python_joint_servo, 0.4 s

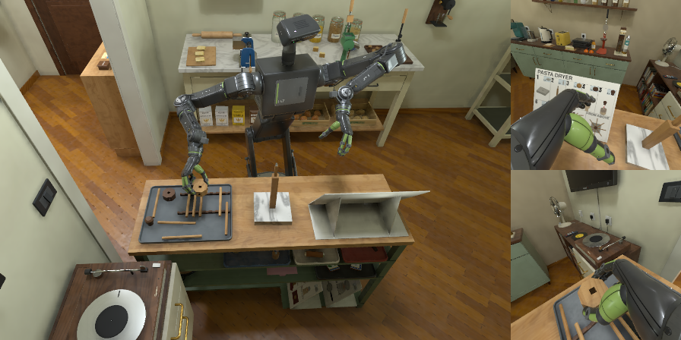R joints -35 65 36 115 39 -50 98, 452 -515 1000, 62 31 -72, 45 -89 0, 52, tips 15 12 124, 24 79 125, 6 79 126, -10 43 56, -22 42 51. L joints -44 140 53 130 55 -46 142, 465 53 1141, 21 -62 -76, -95 -31 -1, 96, tips 15 12 123, 21 -106 124, 4 -106 125, -13 -107 122, -28 -104 102. Torso joints 456. Base. Camera 1326 -527 1999, -67 19 -72, 26 97 2
right.servo_j([-0.616, 1.136, 0.626, 2.000, 0.676, -0.870, 1.709])
right.gripper.move(0.052)
right.move_thumb(0.015, 0.012, 0.124)
right.move_index(0.024, 0.079, 0.125)
right.move_middle(0.006, 0.079, 0.126)
right.move_ring(-0.010, 0.043, 0.056)
right.move_little(-0.022, 0.042, 0.051)
left.servo_j([-0.775, 2.450, 0.925, 2.266, 0.953, -0.798, 2.480])
left.gripper.move(0.096)
left.move_thumb(0.015, 0.012, 0.123)
left.move_index(0.021, -0.106, 0.124)
left.move_middle(0.004, -0.106, 0.125)
left.move_ring(-0.013, -0.107, 0.122)
left.move_little(-0.028, -0.104, 0.102)
torso.move(0.456)
base.move(0.000, 0.000, 0.000)

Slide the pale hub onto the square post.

right.servo_j([-0.501, 1.312, 0.523, 2.198, 0.643, -1.075, 1.981])
right.gripper.move(0.037)
right.move_thumb(0.017, 0.044, 0.117)
right.move_index(0.023, 0.065, 0.123)
right.move_middle(0.006, 0.062, 0.121)
right.move_ring(-0.011, 0.043, 0.055)
right.move_little(-0.021, 0.042, 0.051)
left.servo_j([-0.774, 2.450, 0.925, 2.267, 0.952, -0.798, 2.481])
